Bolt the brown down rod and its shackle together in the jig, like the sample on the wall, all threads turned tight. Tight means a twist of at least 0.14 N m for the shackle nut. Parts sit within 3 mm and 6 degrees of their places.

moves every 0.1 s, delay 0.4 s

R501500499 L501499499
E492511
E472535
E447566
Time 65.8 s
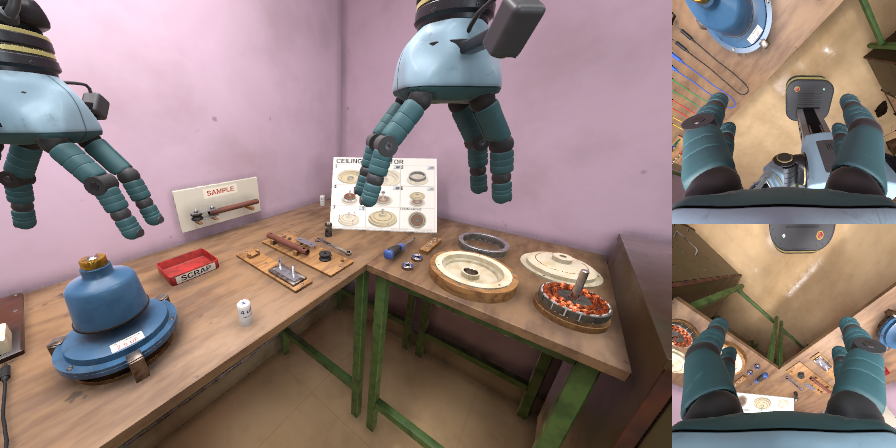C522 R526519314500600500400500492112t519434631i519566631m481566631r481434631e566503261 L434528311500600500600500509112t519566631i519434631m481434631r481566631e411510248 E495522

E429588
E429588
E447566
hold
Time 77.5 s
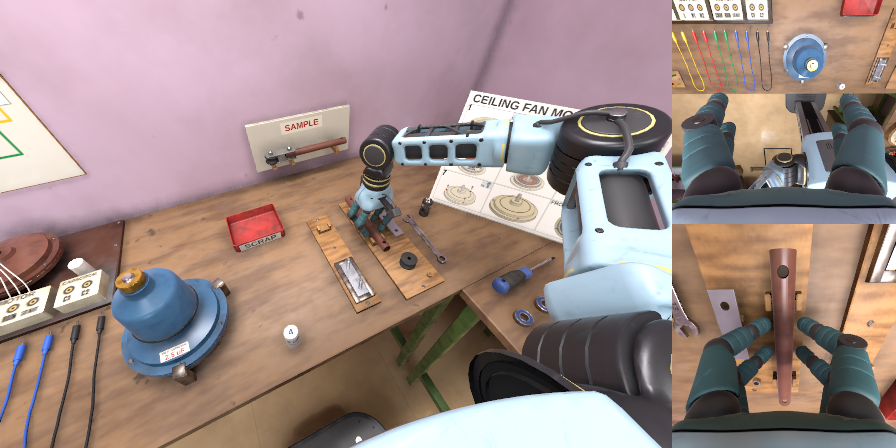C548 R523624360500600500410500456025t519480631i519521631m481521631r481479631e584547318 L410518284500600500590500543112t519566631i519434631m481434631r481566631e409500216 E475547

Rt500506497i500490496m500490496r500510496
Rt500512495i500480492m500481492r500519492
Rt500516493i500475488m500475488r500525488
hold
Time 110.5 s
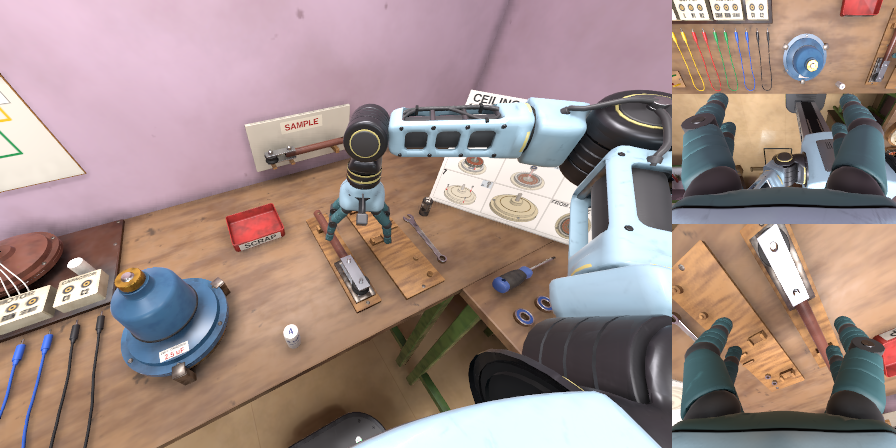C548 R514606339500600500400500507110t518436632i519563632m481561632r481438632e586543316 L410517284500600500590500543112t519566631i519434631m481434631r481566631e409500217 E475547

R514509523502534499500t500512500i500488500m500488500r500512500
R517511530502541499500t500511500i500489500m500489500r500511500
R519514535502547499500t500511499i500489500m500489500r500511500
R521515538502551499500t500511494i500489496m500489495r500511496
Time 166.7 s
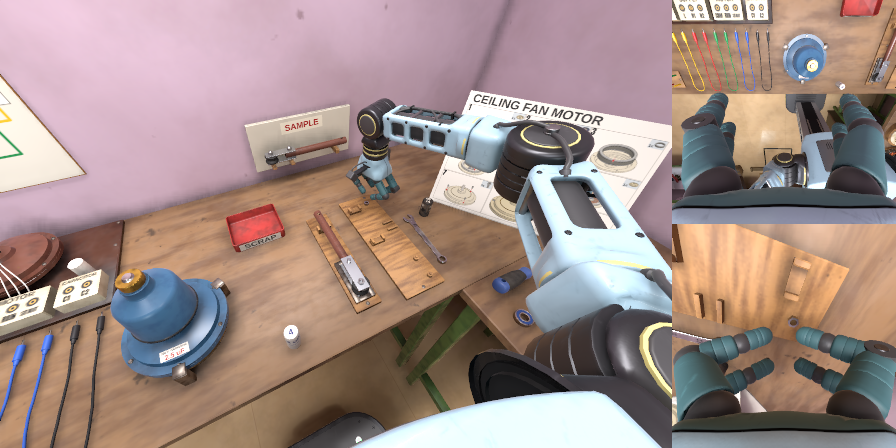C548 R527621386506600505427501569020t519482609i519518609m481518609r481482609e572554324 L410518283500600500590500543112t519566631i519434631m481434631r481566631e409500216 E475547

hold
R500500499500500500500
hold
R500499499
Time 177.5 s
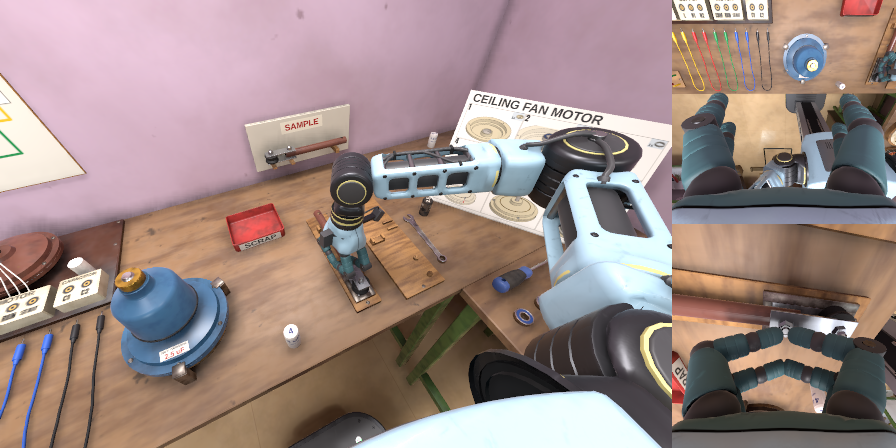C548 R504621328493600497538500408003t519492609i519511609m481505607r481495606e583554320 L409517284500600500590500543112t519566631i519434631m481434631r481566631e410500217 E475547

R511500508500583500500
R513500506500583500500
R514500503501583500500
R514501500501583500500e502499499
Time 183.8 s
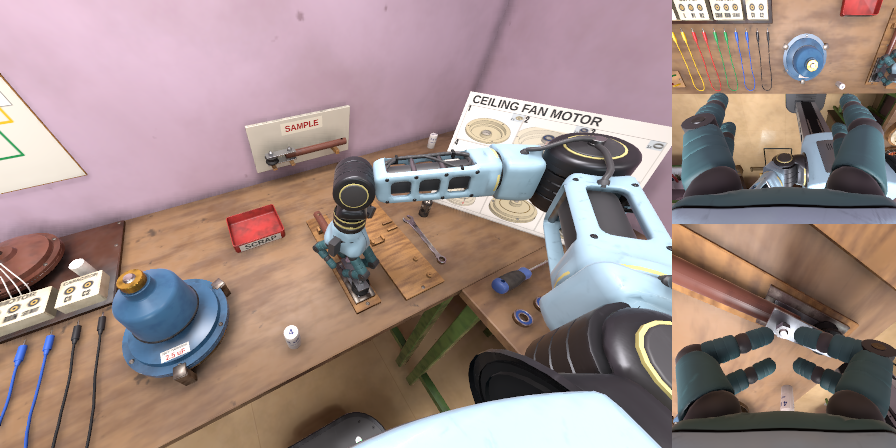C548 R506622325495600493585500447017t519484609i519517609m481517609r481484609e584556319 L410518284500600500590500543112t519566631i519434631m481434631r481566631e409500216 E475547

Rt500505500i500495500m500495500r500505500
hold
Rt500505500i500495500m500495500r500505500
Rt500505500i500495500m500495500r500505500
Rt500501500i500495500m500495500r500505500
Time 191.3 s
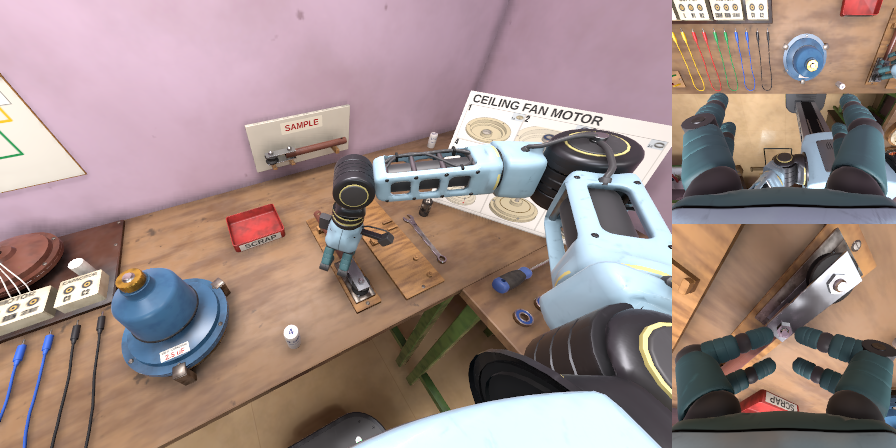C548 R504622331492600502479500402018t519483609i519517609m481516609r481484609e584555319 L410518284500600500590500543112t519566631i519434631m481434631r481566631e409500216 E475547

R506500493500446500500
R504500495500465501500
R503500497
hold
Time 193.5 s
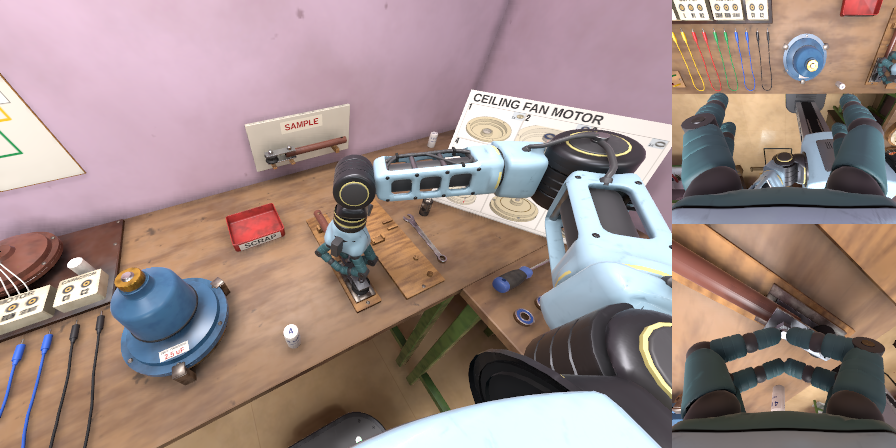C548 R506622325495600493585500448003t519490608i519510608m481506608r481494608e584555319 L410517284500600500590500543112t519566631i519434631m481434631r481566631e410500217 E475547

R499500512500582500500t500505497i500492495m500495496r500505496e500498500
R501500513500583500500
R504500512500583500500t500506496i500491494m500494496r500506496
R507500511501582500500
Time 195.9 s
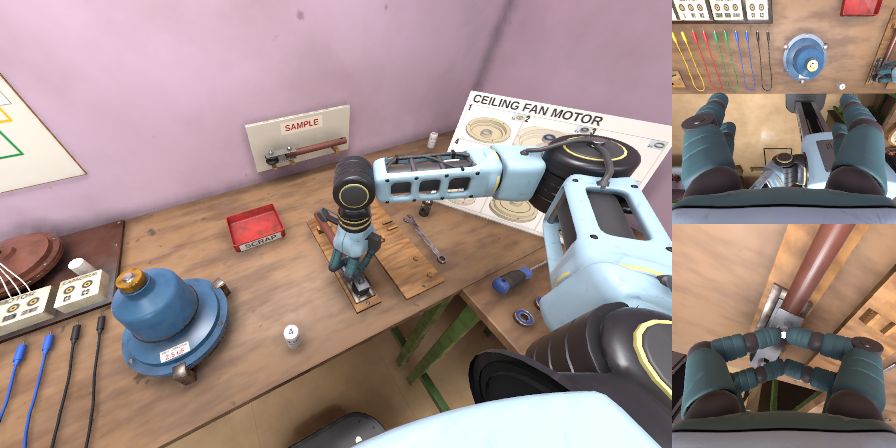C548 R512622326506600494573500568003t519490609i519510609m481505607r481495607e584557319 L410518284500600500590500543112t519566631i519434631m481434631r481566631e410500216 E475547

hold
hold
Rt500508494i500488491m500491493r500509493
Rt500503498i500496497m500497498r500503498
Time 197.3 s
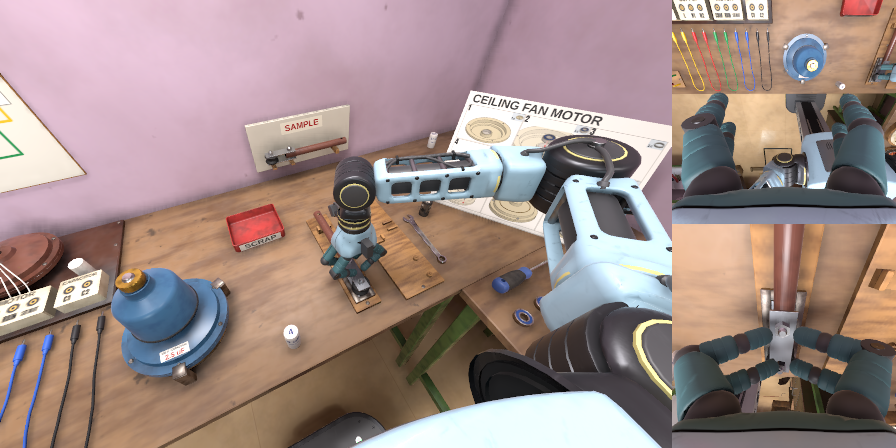C548 R511622325505600492587500550018t519483608i519516609m481514608r481486608e584557319 L410518284500600500590500543112t519566631i519434631m481434631r481566631e409500216 E475547

R507499507500439500500
R506499510500427500500e499498501
R505499511500421500500e498496500
R502499512500419500500e498496501
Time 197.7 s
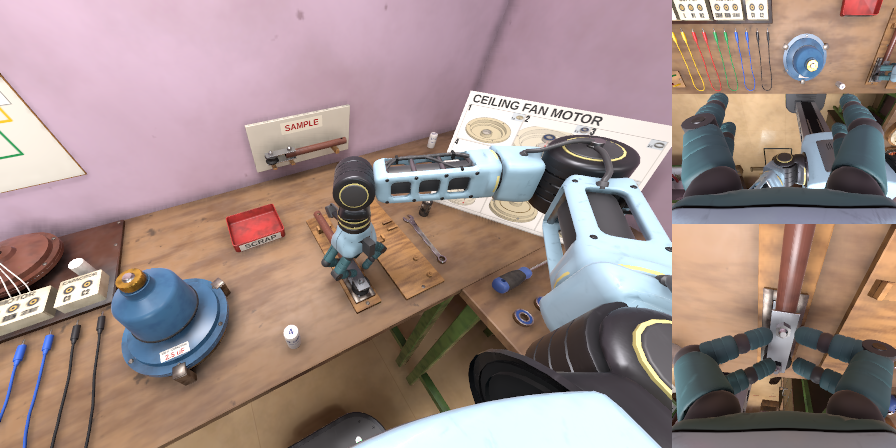C548 R512622326506600493579500562018t519483608i519517609m481516609r481484609e584557319 L410518284500600500590500543112t519566631i519434631m481434631r481566631e409500216 E475547

R500499512500418500500e500495500
R496499512500417500500
R494499511500417500500
R491499509500417500500
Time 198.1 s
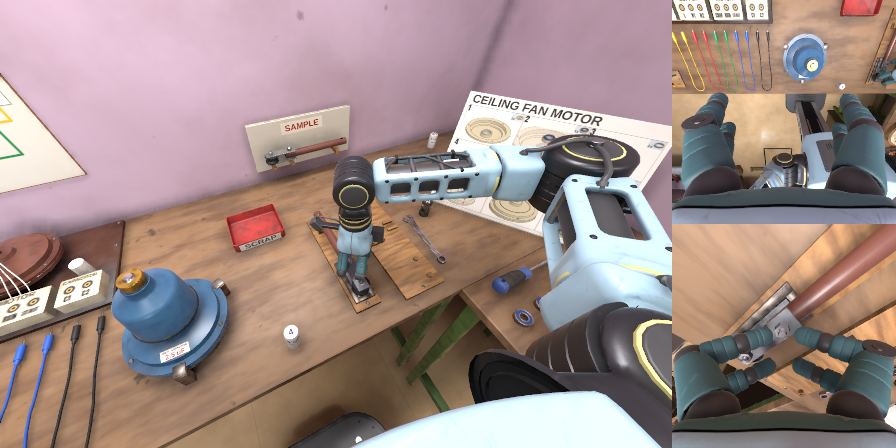C548 R514622330509600500504500600018t519483608i519517609m481516609r481484609e584556319 L410518284500600500590500543112t519566631i519434631m481434631r481566631e409500216 E475547

R490499507500418500500e500498500
R488500504500418500500e498498501
R488500501500418500500e500497500
R487500498500417501500e500499500
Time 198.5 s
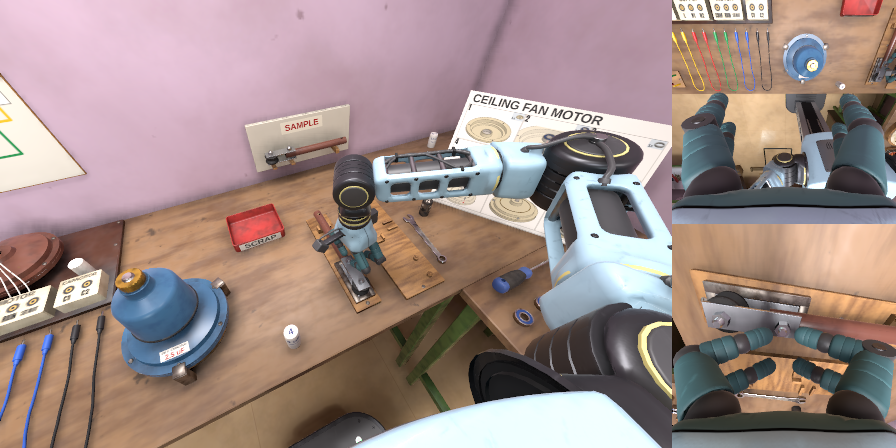C548 R512622333506600507426500567018t519483608i519517609m481516609r481484609e584555319 L410518284500600500590500543112t519566631i519434631m481434631r481566631e409500216 E475547

R488499496500417501500
R489499493500417501500
R490499491500417500500
R492499489500418500500e498499501
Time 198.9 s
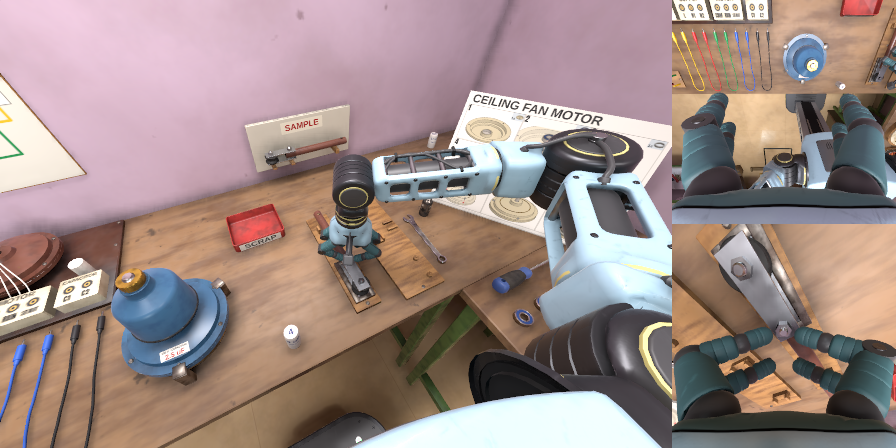C548 R508622335499600509401500486018t519483608i519517609m481516609r481484609e583555319 L410518284500600500590500543112t519566631i519434631m481434631r481566631e410500216 E475547

R494499487500418500500e497498501
R497500486500418501500e500497500
R501500486500417501500
R504500487500417501500
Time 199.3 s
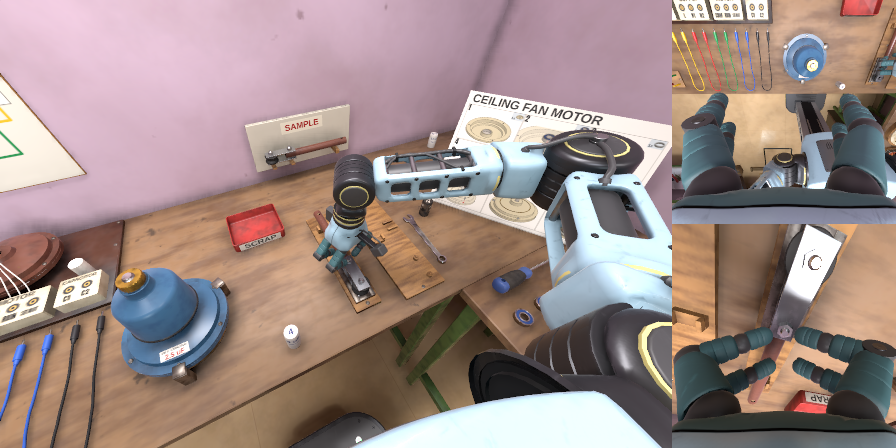C548 R505622333493600505439500421018t519483608i519517609m481516609r481484609e584555319 L410518284500600500590500543112t519566631i519434631m481434631r481566631e409500216 E475547

R506500488500419501500
R506500490500431500500
R506500492500446500500
R504500495500466500500e497499501
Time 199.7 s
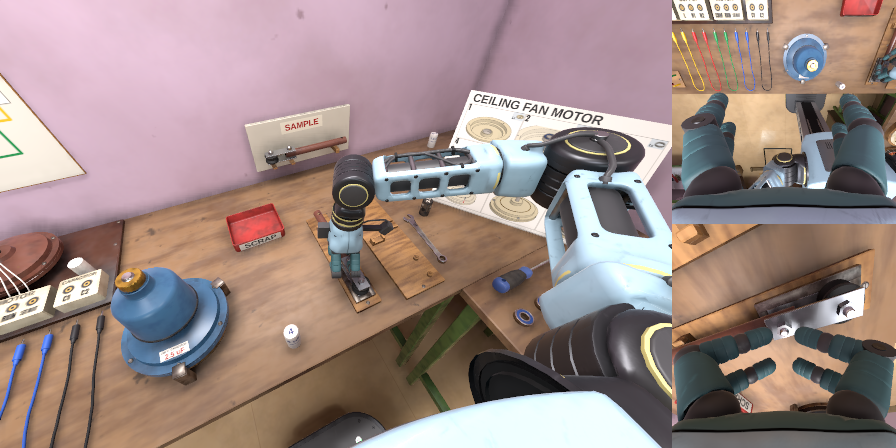C548 R504622329492600498522500402018t519483608i519517609m481516609r481484609e583554319 L410517284500600500590500543112t519566631i519434631m481434631r481566631e410500217 E475547

Re498498501
R501500498500492500500
hold
hold
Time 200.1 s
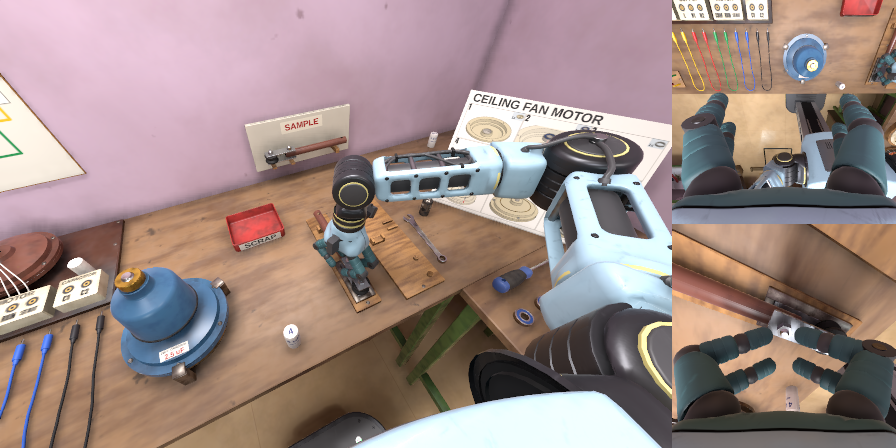C548 R506622326495600493583500444018t519483608i519517609m481516609r481484609e584555319 L410517284500600500590500543112t519566631i519434631m481434631r481566631e410500217 E475547

hold
Rt500504500i500495500m500495500r500505500
hold
Rt500504500m500495500r500505500
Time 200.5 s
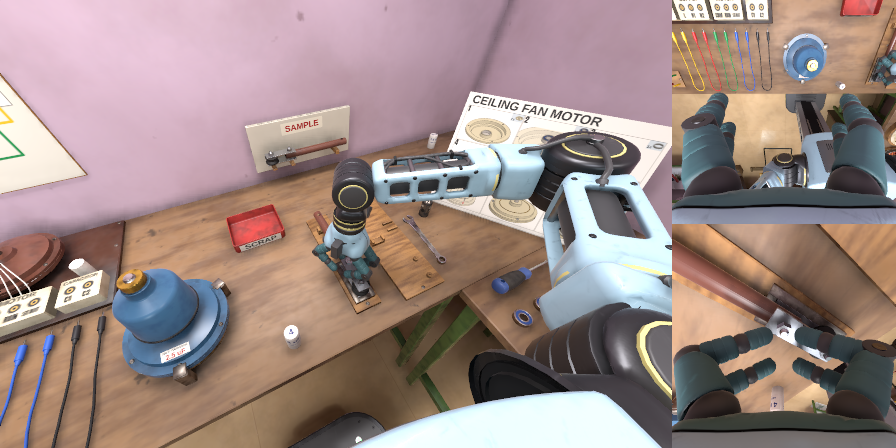C548 R506623325496600492587500450018t519483608i519517609m481516609r481484609e583556320 L409518284500600500590500543112t519566631i519434631m481434631r481566631e409500216 E475547

Rt500504500i500495500m500495500r500505500
Rt500504500i500495500m500495500r500505500
Rt500504500i500500501m500495500r500505500
Rt500499500i500501500m500495500r500505500
Rt500501499i500497498m500498498r500502498
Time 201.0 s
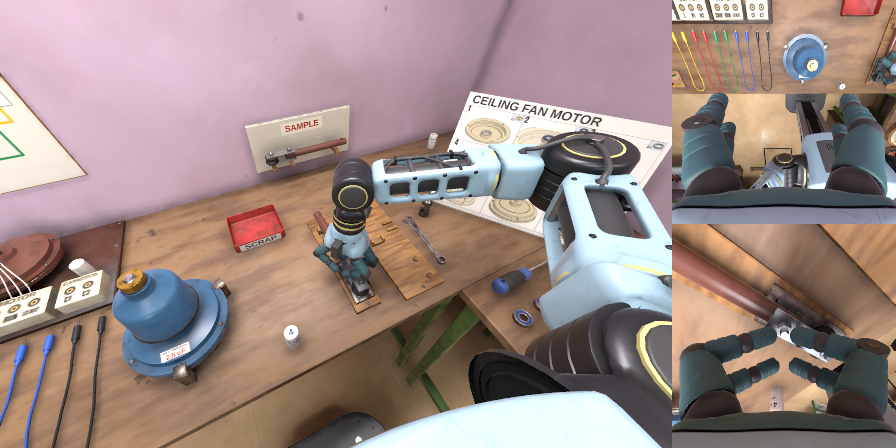C548 R506623325496600492587500450010t519487608i519513609m481512609r481488609e583556320 L410518284500600500590500543112t519566631i519434631m481434631r481566631e409500216 E475547

R500500500500502500500t500501499i500495497m500498497r500502497
R499500501500511500500t500503499i500495498m500497497r500503497
R497500502500524500500i500495498
R495500505500544500500i500495497m500497498r500503498
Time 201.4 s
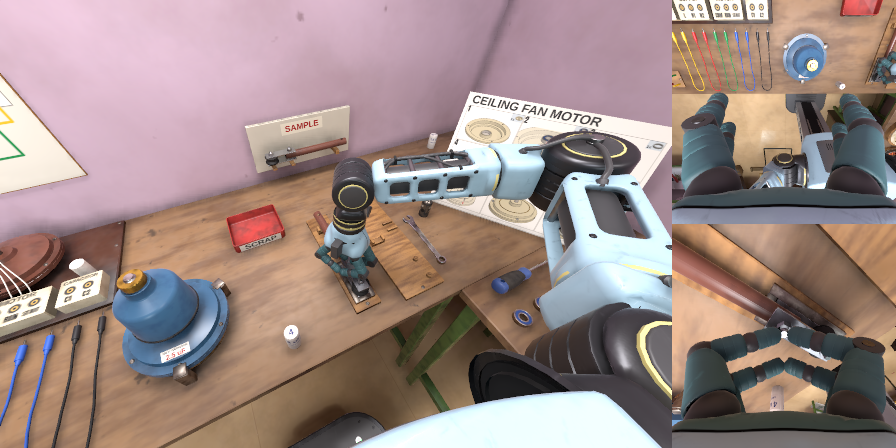C548 R506623325496600493587500450005t519490608i519511609m481507609r481493609e583556320 L410519284500600500590500543112t519566631i519434631m481434631r481566631e409500216 E475547

R494500507500561500500t500503498i500494496m500496497r500504497e499500500
R495500510500574500500t500504498i500493496m500495497e499499500
R496500511500579500500i500493495r500505496e501498500
R499500512500582500500t500505497i500492495m500494496r500506496e500499500
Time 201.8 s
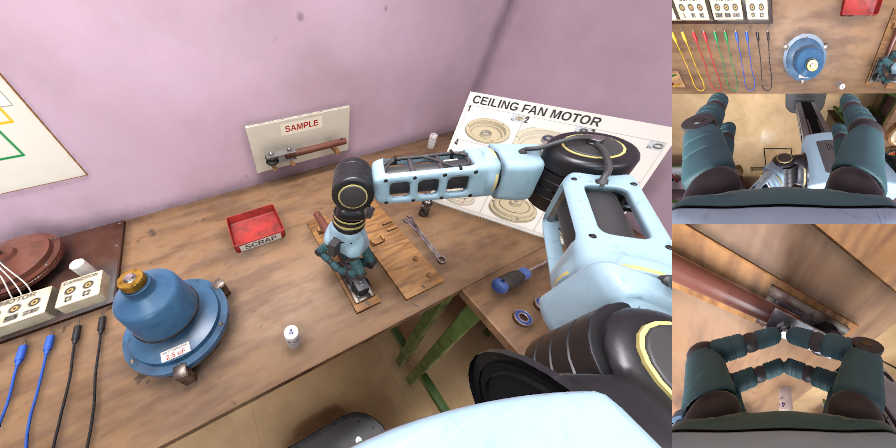C548 R505623326495600493579500439003t519490608i519510609m481506608r481494608e583556320 L410518284500600500590500543112t519566631i519434631m481434631r481566631e409500216 E475547

R502501513500582500500e500499500
R505501512500583500500i500490493m500493495r500507495
R507501511501583500500
R509501509501583500500t500506496i500489493r500508495
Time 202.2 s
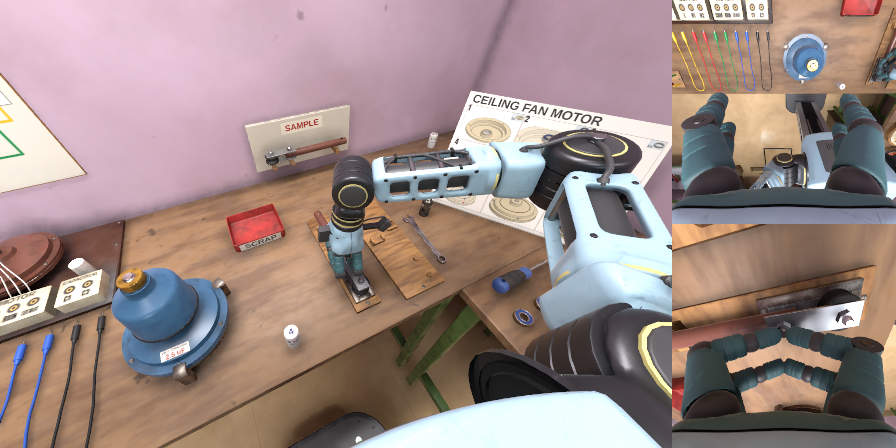C548 R504622329492600499515500401003t519490608i519510609m481506608r481494607e583555320 L410518284500600500590500543112t519566631i519434631m481434631r481566631e409500217 E475547

R511500507501582500500t500507495i500489492m500492494r500508494e500500500
R513500504500582500500e500499500
R514500502500582500500i500488491m500491493r500509493e500499500
R514501499500583500500
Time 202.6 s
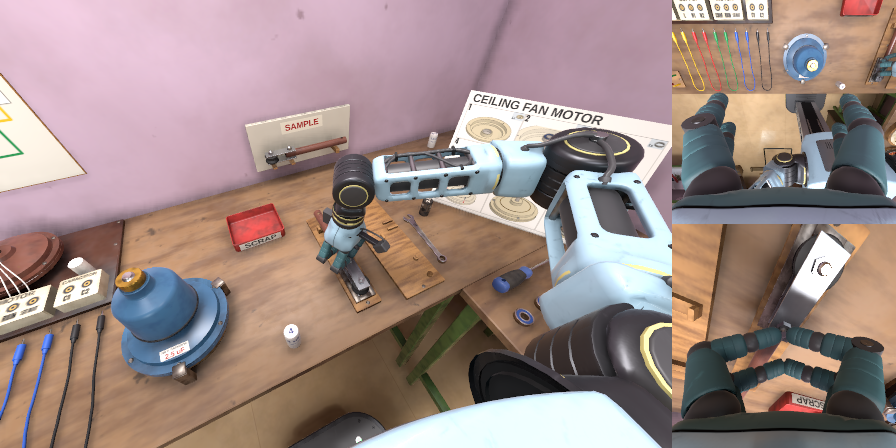C548 R505622333494600506433500425003t519490608i519510609m481505608r481494607e583555320 L410518284500600500590500543112t519566631i519434631m481434631r481566631e410500217 E475547

R514500496500583499500t500508494i500487490m500490492r500510492
R512500493500583499500
R511500491500582499500t500509493i500486489m500489491r500511491e498501500
R508500489501582499500e498500501
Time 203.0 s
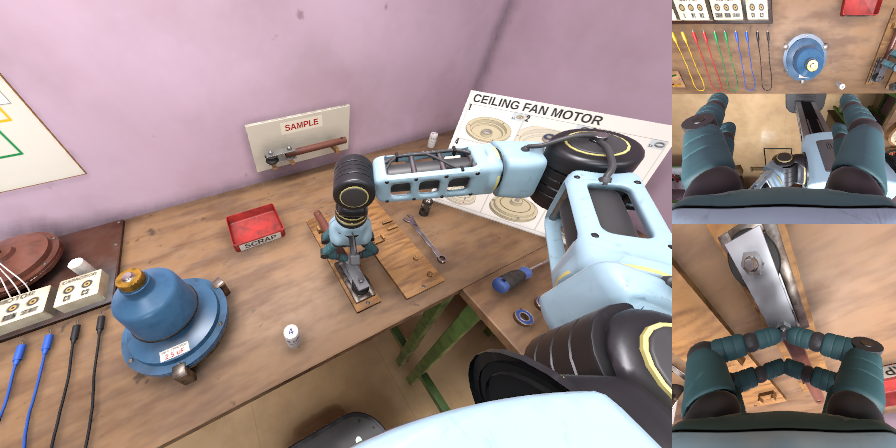C548 R509622335501600508401500514003t519490608i519510609m481505607r481495607e584555319 L410518284500600500590500543112t519566631i519434631m481434631r481566631e410500217 E475547

R506500487501582499500i500485488m500488490r500512490e499500500
R503500486500583499500e499503501
R501500486500583500500e500502499
R497500487500583500500e500502500
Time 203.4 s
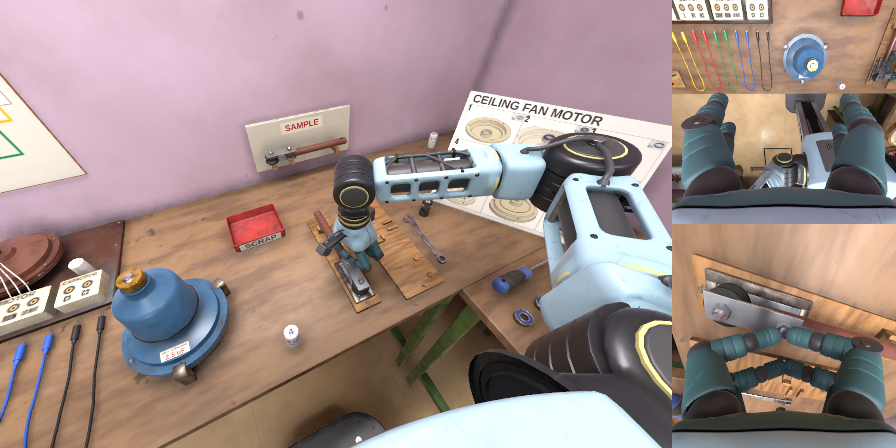C548 R513622332507600504448500585003t519490608i519510609m481505607r481495607e584556319 L410518284500600500590500543112t519566631i519434631m481434631r481566631e409500216 E475547

R495500488500580500500e500502500
R494500490500569499500e499502501
R495500493500554499500
R496500495500535499500
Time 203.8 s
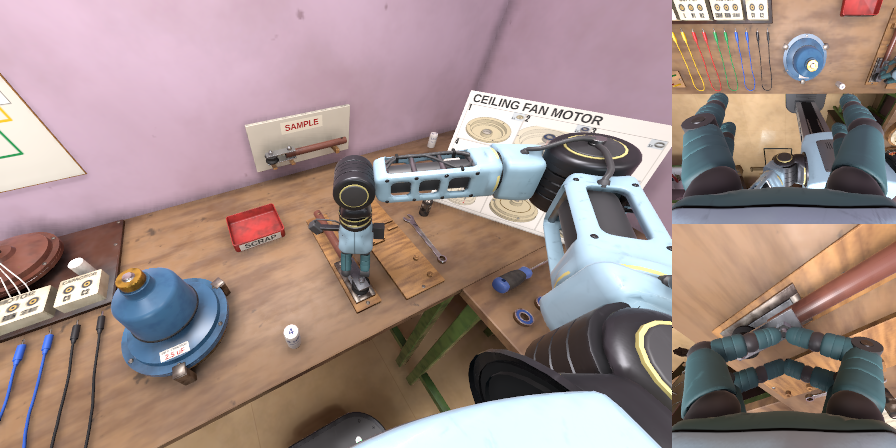C548 R513622328508600497533500594003t519490608i519510609m481505607r481495607e584556319 L410518284500600500590500543112t519566631i519434631m481434631r481566631e410500217 E475547

hold
hold
hold
hold
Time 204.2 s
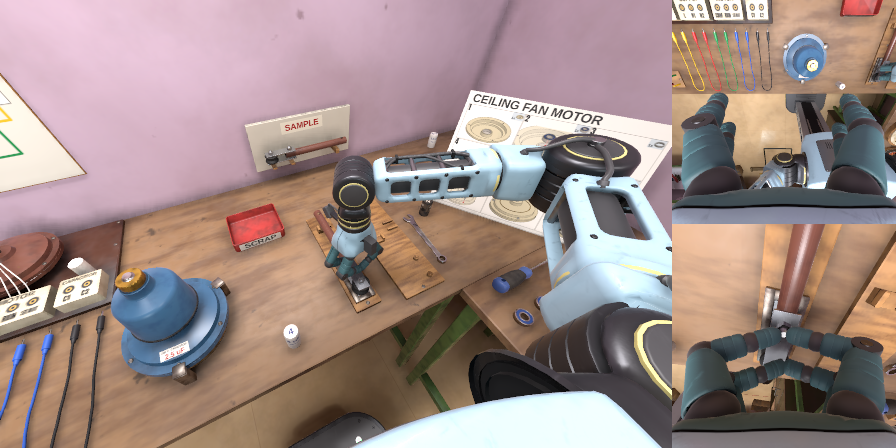C548 R511622326505600493583500556003t519490608i519510609m481505607r481495607e584557319 L410518284500600500590500543112t519566631i519434631m481434631r481566631e410500217 E475547

hold
Rt500508495i500488491m500491493r500509493
Rt500503498i500496497m500497497r500503497
Rt500499500i500501500m500501500r500499500
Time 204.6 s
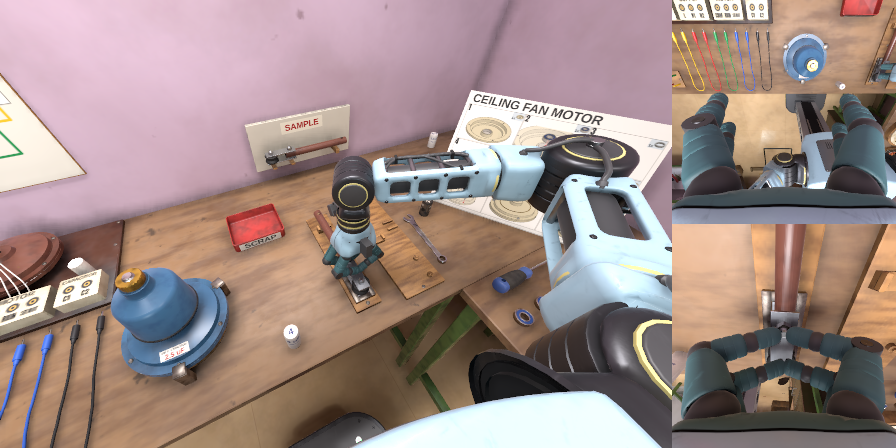C548 R511622325505600493587499550003t519490609i519510609m481505608r481495607e584557319 L410518284500600500590500543112t519566631i519434631m481434631r481566631e410500216 E475547

Rt500496500i500503500m500503500r500497500
Rt500494500i500506500m500505500r500495500
Rt500492500i500509500m500509500r500491500
Rt500496500i500505500m500508501r500492501
Rr500494501
R501500499500498501500
R502500500500489501500
R504500502500476500500
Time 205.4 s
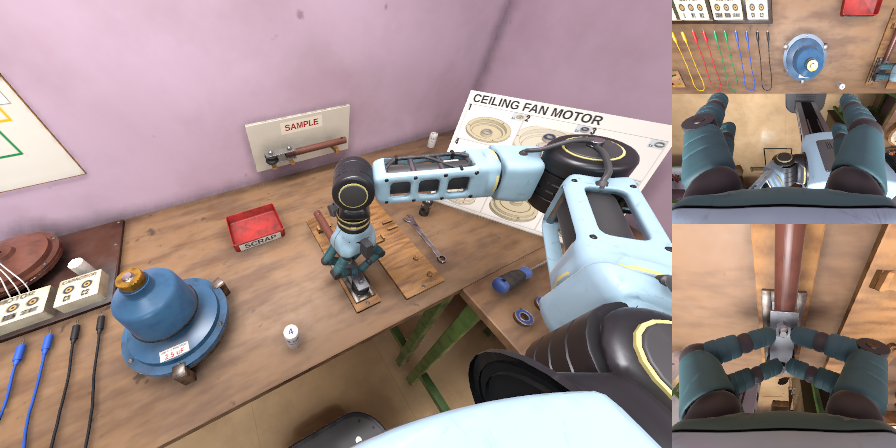C548 R511622325505600492587499550014t519484608i519515609m481511608r481489608e584557319 L410518284500600500590500543112t519566631i519434631m481434631r481566631e409500217 E475547

R505499505500456500500
R506499507500439500500e499498502
R506498509500427500500e500496500
R505498511500421500500e499497501
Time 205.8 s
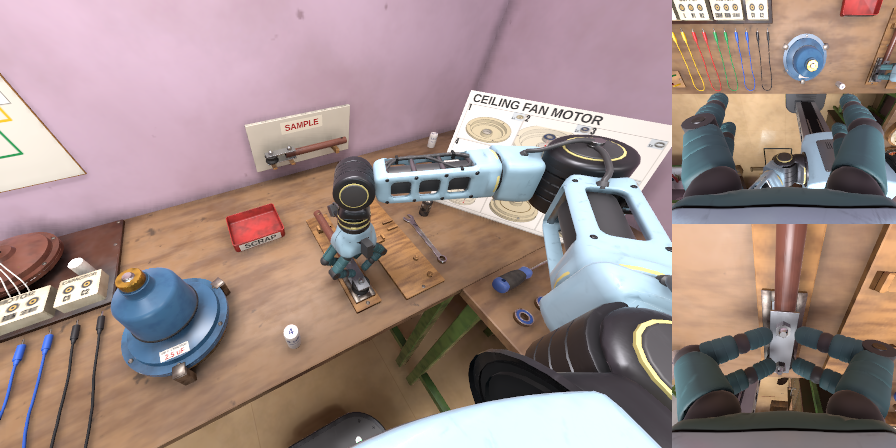C548 R511622325505600493585500552018t519483608i519517609m481516609r481484609e584557319 L410518284500600500590500543112t519566631i519434631m481434631r481566631e410500217 E475547

R502499512500419500500e500497500
R500499512500418500500e500496500
R496500512500418500500
R494499511500417500500
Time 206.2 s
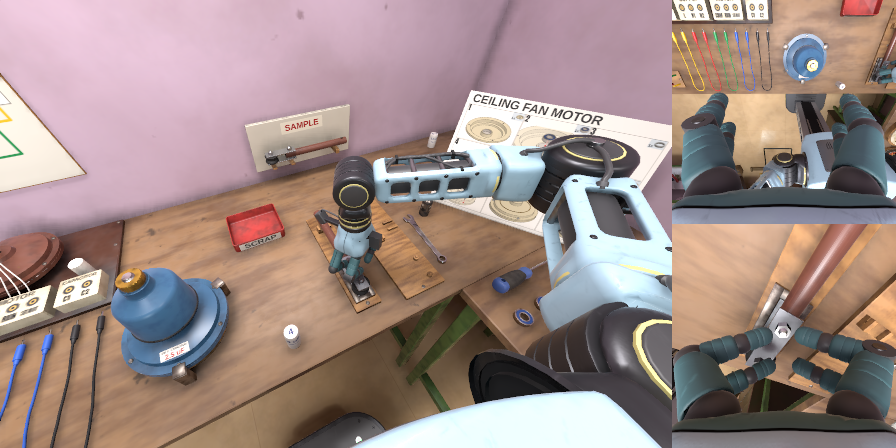C548 R513622328508600496546500589018t519483608i519517609m481516609r481484609e584557319 L410518284500600500590500543112t519566631i519434631m481434631r481566631e409500216 E475547

R491499509500417500500
R490499507500417500500e500498500
R488500504500418500500e499499501
R488500502500418500500e500497500
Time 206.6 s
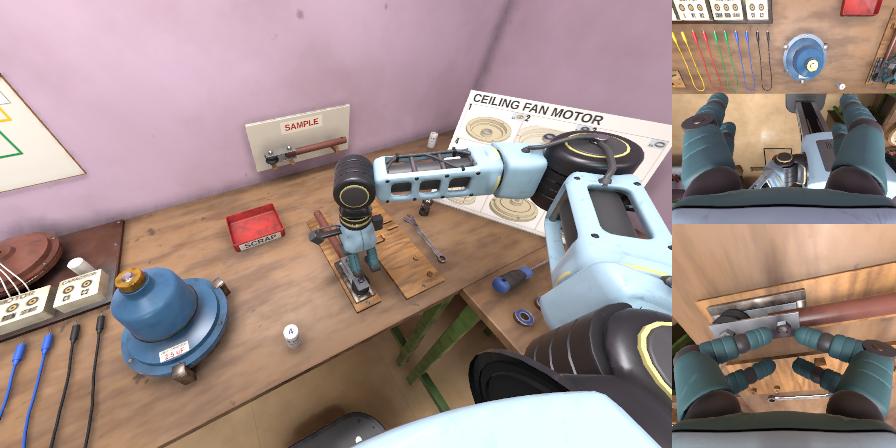C548 R513622332508600504452500588018t519483608i519517609m481516609r481484609e584555319 L410517284500600500590500543112t519566631i519434631m481434631r481566631e410500217 E475547

R487499498500418501500e500497500
R487499496500417501500
R489499493500417501500
R490500491500417500500
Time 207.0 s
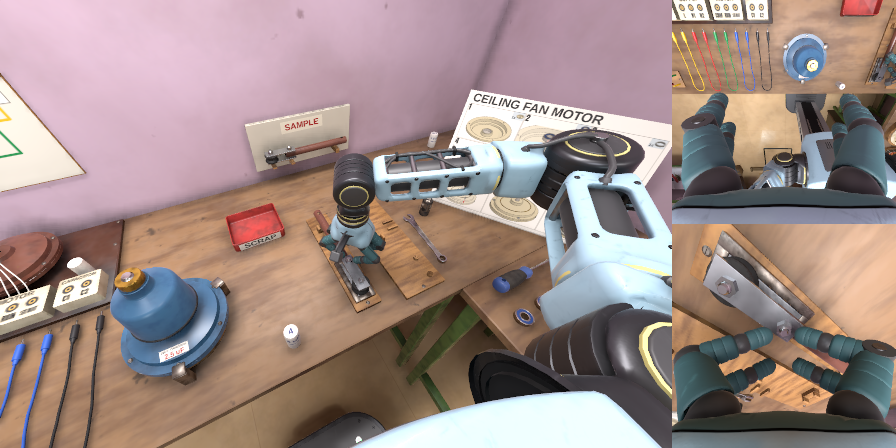C548 R510622335503600508404500529018t519483608i519517609m481516609r481484609e584555319 L410517284500600500590500543112t519566631i519434631m481434631r481566631e410500217 E475547

R493500489500417500500
R494499487500417501500e500499500
R497499486500418501500e501497500
R500500486500418501500
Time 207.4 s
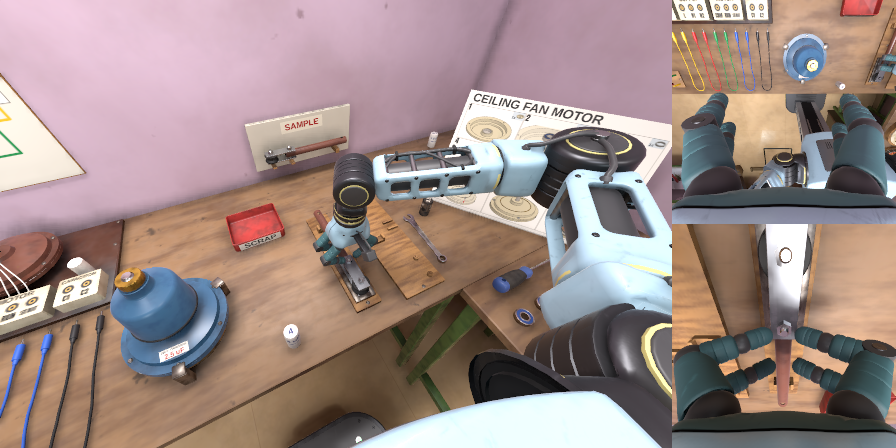C548 R506622334495600507417500445018t519483608i519517609m481516609r481484609e583554319 L410517284500600500590500543112t519566631i519434631m481434631r481566631e410500217 E475547

R504500486500418501500
R506501487500420501500
R507500490500431501500
R506500493500445500500e498500501
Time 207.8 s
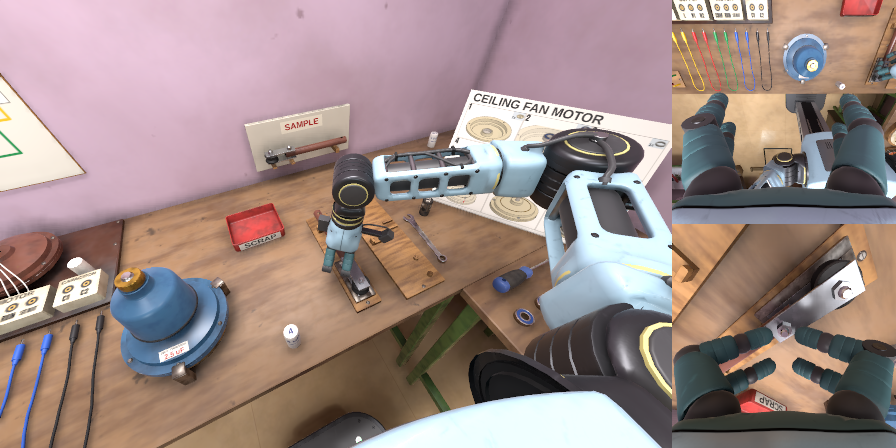C548 R504622330491600500500500400018t519483608i519517609m481516609r481484609e583554319 L410517284500600500590500543112t519566631i519434631m481434631r481566631e410500217 E475547

R504500496500465500500e497498501
hold
hold
hold
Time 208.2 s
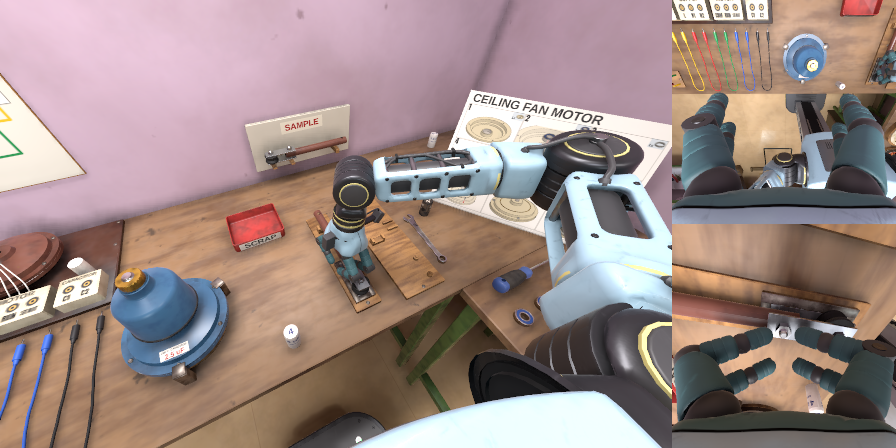C548 R505622326493600494567500426018t519483608i519517609m481516609r481484609e584555319 L410518284500600500590500543112t519566631i519434631m481434631r481566631e410500217 E475547

hold
hold
Rt500504500i500495500m500495500r500505500
hold
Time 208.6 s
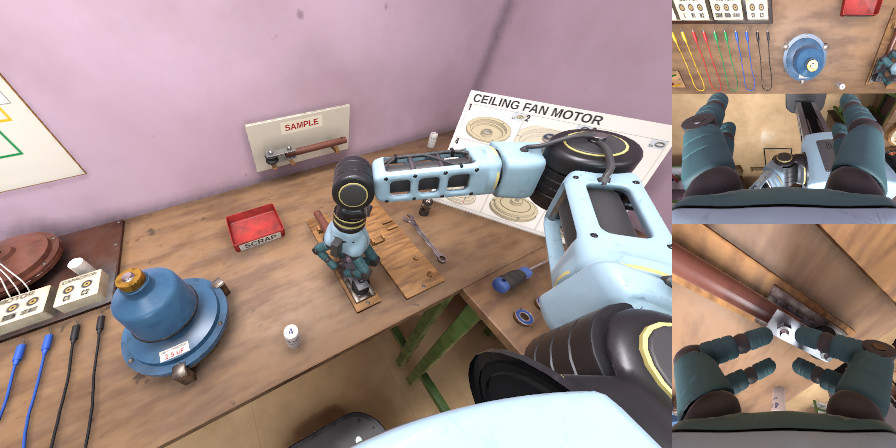C548 R506622326496600492586500449018t519483608i519517609m481516609r481484609e583555320 L410518284500600500590500543112t519566631i519434631m481434631r481566631e410500217 E475547

Rt500504500i500495500m500495500
Rt500504500i500495500m500495500r500505500
Rt500504500i500495500m500495500r500505500
Rt500504500i500500501m500495500r500505500
Rt500499500i500501500m500495500r500505500
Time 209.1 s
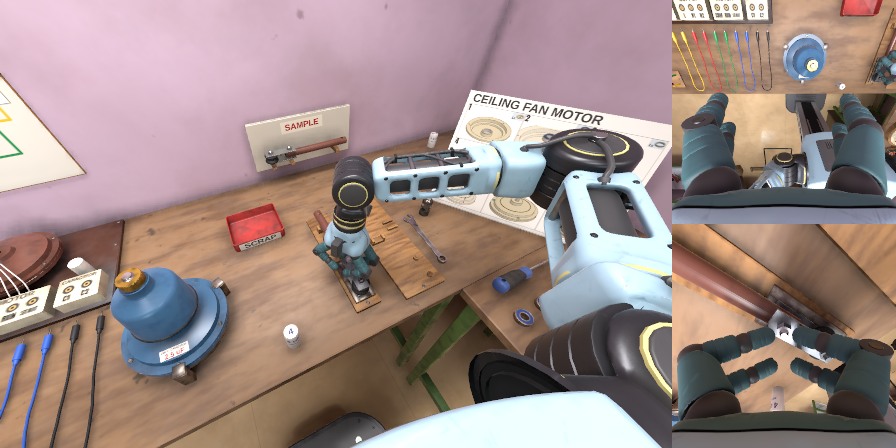C548 R506622326496600492587500450012t519486608i519514609m481513609r481487609e583555320 L410518284500600500590500543112t519566631i519434631m481434631r481566631e410500217 E475547

R500500499t500501500i500497498m500498499r500502499
R500500499500501500500t500502499i500495497m500497497r500503497
R499500500500510500500
R498500501500522500500i500495498
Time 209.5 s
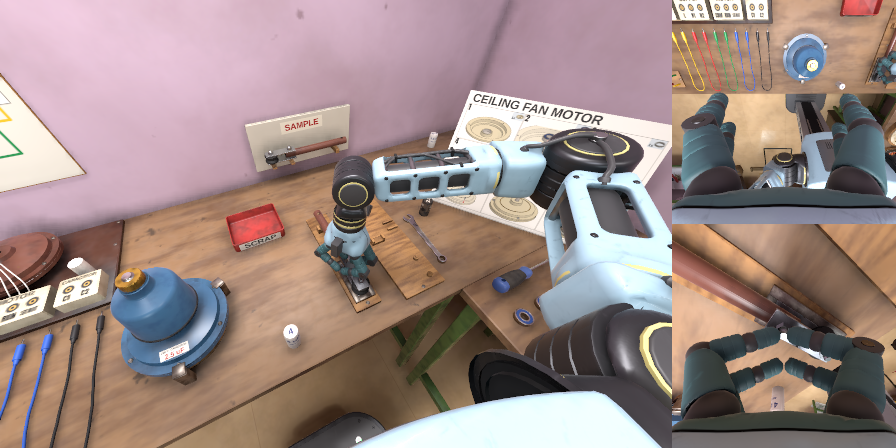C548 R506622326496600492586500450004t519490609i519510609m481508609r481492609e583555320 L410518284500600500590500543112t519566631i519434631m481434631r481566631e410500217 E475547

R496500504500542500500t500503499i500494497m500497498r500503498
R494500507500559500500t500503498m500496497r500504497
R494500509500571500500t500504498i500493496e501500500
R496501511501576500500t500504497i500493495m500495496r500505496e500498500
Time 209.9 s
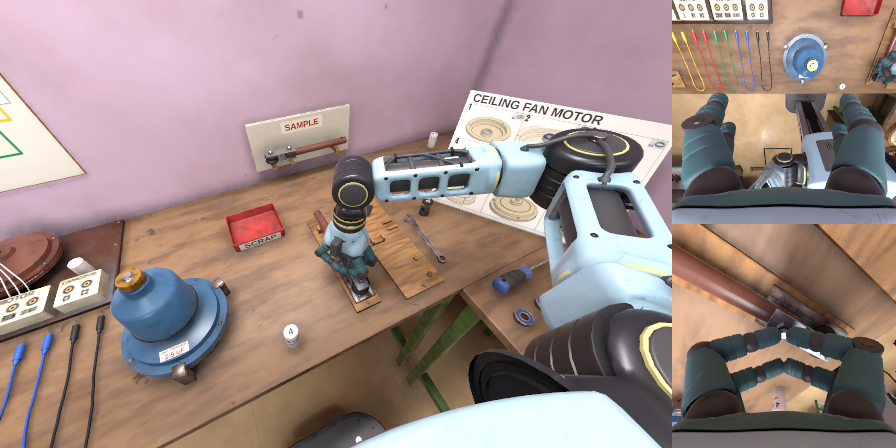C548 R506622326496600492584500446003t519490608i519510609m481506608r481493608e583555320 L410518284500600500590500543112t519566631i519434631m481434631r481566631e410500217 E475547

R498501512501578500500e498497501
R501501512500579500500t500505497i500491494m500494496r500506496e500498500
R503500512500579500500
R506500511500580500500t500506496i500490493m500493495r500507495
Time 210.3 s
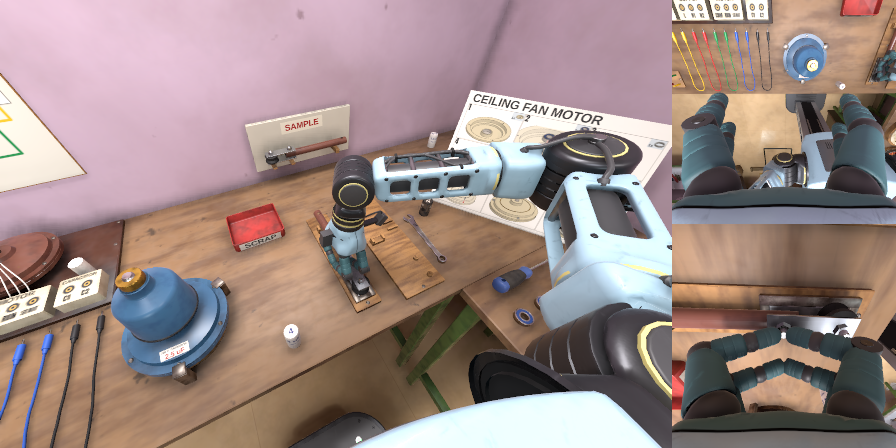C548 R504622329492600497529500404003t519490609i519510609m481506608r481494607e583555320 L410518284500600500590500543112t519566631i519434631m481434631r481566631e410500217 E475547

R508500510501580500500
R510500508501580500500t500507495i500489492m500492494r500508494
R512500505501579500500e499500500
R513500503500579500500i500488491m500491493r500509493e500499500
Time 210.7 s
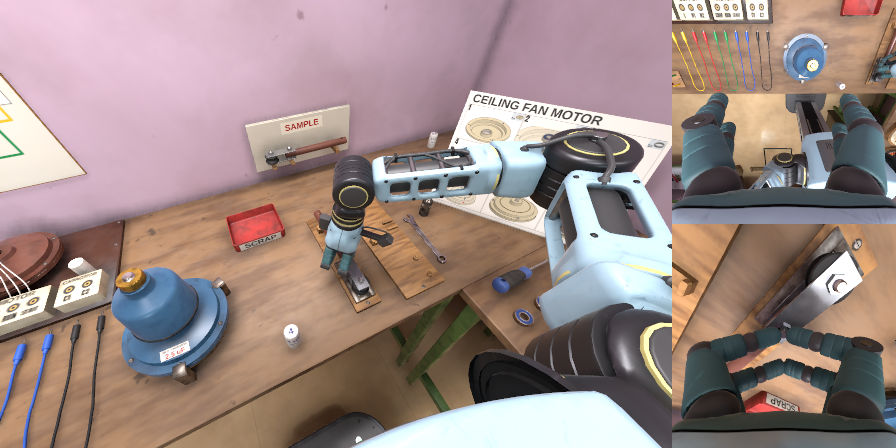C548 R504622332492600504457500410003t519490609i519510609m481505607r481494607e583555320 L409518284500600500590500543112t519566631i519434631m481434631r481566631e410500217 E475547

R513500500500579500500e500499500
R513500498500580500500t500508494i500487490m500490492r500510492
R513500495501580500500
R512500493500580499500t500509493i500486489m500489491r500511491e500501500
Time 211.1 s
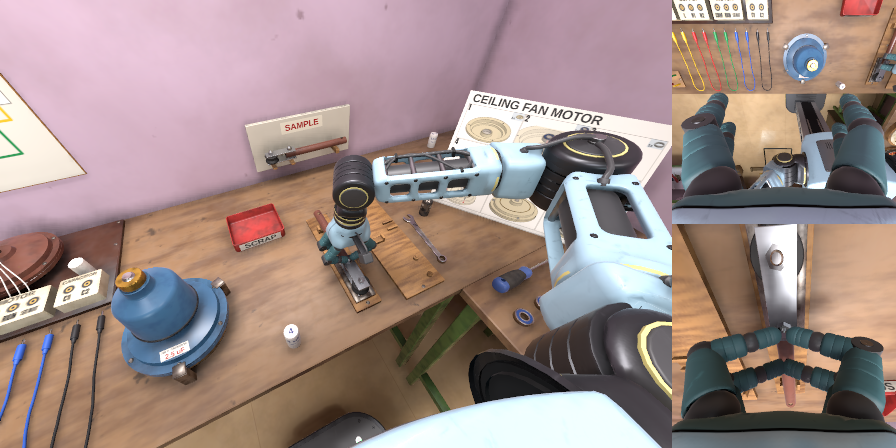C548 R508622335499600509402500483003t519490609i519510609m481505607r481494607e584555320 L410518284500600500590500543112t519566631i519434631m481434631r481566631e410500217 E475547

R509500490500579499500e499501501
R507500489500579499500i500485487m500488490r500512490e498501501
R505500487500579499500e499502500
R503500487500579500500t500510492i500484486m500487489r500513489e500502500
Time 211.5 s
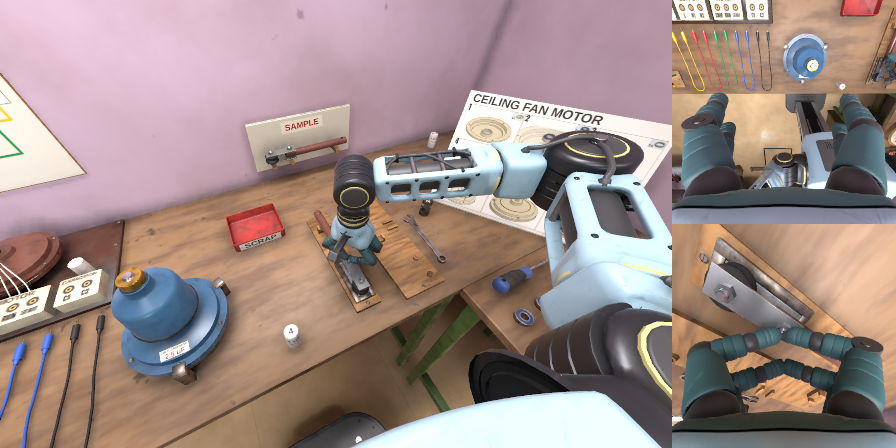C548 R511622334504600508416500554003t519490609i519509609m481505607r481495607e584555319 L410518284500600500590500543112t519566631i519434631m481434631r481566631e410500217 E475547

R500500487500574500500e500502500
R498500489500567500500t500511491i500483485m500487488r500513488e500502500
R497500490500558499500e499502501
R497500492500551499500e500503500
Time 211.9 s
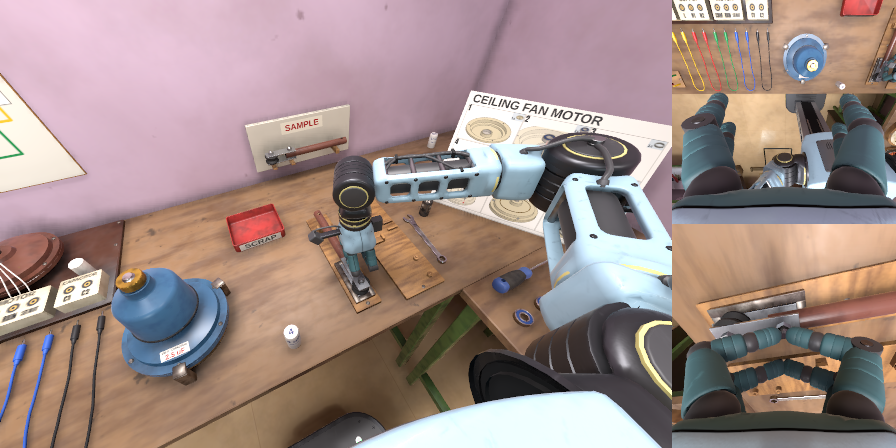C548 R513622331509600501484500599003t519490609i519509609m481505607r481495607e584556319 L410518284500600500590500543112t519566631i519434631m481434631r481566631e410500216 E475547

R497500493500544500500e499501501
R497500495500537500500
R497500496500530500500
R498500497500524500500
